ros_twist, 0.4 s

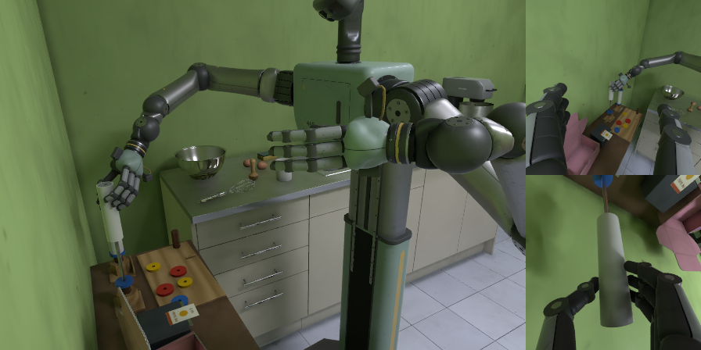R 689 -216 343, 64 42 -65, -52 85 4, 34, tips 0 -26 145, 23 24 147, 0 26 147, -23 20 146. L 432 285 570, 46 -88 -7, -89 -46 0, 126, tips 0 76 145, 23 -74 147, 0 -74 147, -23 -74 147. Base. Camera 788 753 728, -48 -80 -35, -85 53 -4

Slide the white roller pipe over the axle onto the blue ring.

right_twist: {linear: {x: 0.001, y: 0.000, z: -0.175}, angular: {x: 0.00, y: 0.00, z: 0.00}}
right_gripper: {position: 0.020}
right_thumb: {thumb_x: 0.000, thumb_y: 0.000, thumb_z: 0.000}
right_index: {index_x: 0.000, index_y: 0.000, index_z: 0.000}
right_middle: {middle_x: 0.000, middle_y: 0.000, middle_z: 0.000}
right_ring: {ring_x: 0.000, ring_y: 0.000, ring_z: 0.000}
left_twist: {linear: {x: 0.000, y: 0.000, z: 0.000}, angular: {x: 0.00, y: 0.00, z: 0.00}}
left_gripper: {position: 0.126}
left_thumb: {thumb_x: 0.000, thumb_y: 0.000, thumb_z: 0.000}
left_index: {index_x: 0.000, index_y: 0.000, index_z: 0.000}
left_middle: {middle_x: 0.000, middle_y: 0.000, middle_z: 0.000}
left_ring: {ring_x: 0.000, ring_y: 0.000, ring_z: 0.000}
cmd_vel: {linear: {x: 0.000, y: 0.000}, angular: {z: 0.000}}
